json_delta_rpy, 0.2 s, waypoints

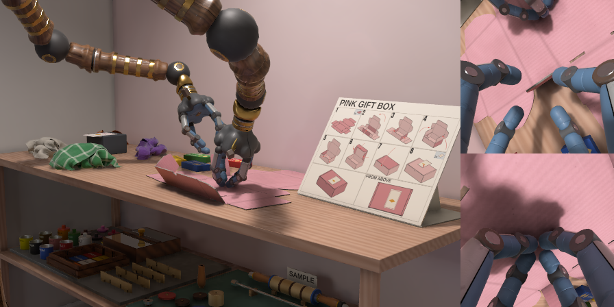R 664 -13 22, 0 40 -91, -1 91 40, 10, tips 0 -13 176, 17 0 179, 0 17 179, -17 0 179. L 724 170 110, 7 -65 -75, -99 -11 1, 60, tips 0 39 178, 40 0 179, 0 -40 179, -40 0 179. Base. Camera -323 -1514 373, 55 82 -15, 83 -55 0

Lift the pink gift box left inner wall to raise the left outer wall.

{"right": {"position": {"x": -2.1, "y": 2.3, "z": -17.9}, "rotation": {"roll": 0.2, "pitch": 0.1, "yaw": 0.1}, "grip": 0.23, "thumb": {"thumb_x": 0.0, "thumb_y": -34.2, "thumb_z": 12.9}, "index": {"index_x": 2.0, "index_y": -2.1, "index_z": 1.1}, "middle": {"middle_x": 0.0, "middle_y": 0.0, "middle_z": 0.8}, "ring": {"ring_x": 0.0, "ring_y": -0.2, "ring_z": 0.3}}, "left": {"position": {"x": -23.0, "y": 27.2, "z": -11.5}, "rotation": {"roll": 3.8, "pitch": 1.0, "yaw": 6.0}, "grip": 0.30, "thumb": {"thumb_x": 0.0, "thumb_y": 0.1, "thumb_z": 0.0}, "index": {"index_x": 0.0, "index_y": 0.0, "index_z": -0.6}, "middle": {"middle_x": 0.0, "middle_y": 0.6, "middle_z": -0.1}, "ring": {"ring_x": -0.1, "ring_y": 0.0, "ring_z": -0.1}}}
